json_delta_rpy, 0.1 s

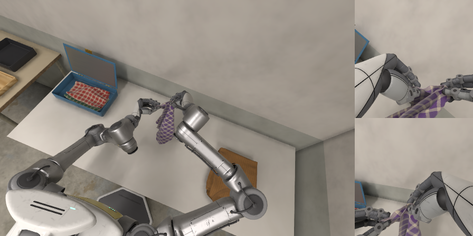R 645 -109 1297, 7 57 -82, 100 -4 5, 0, tips 18 47 132, 25 62 135, 7 61 135, -11 57 131. L 615 -44 1260, 63 -68 -37, -73 -68 0, 0, tips 18 -46 133, 25 -59 134, 6 -54 135, -11 -53 132. Base. Camera 199 -207 1982, 48 6 -87, 36 -92 14

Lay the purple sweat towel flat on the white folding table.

{}
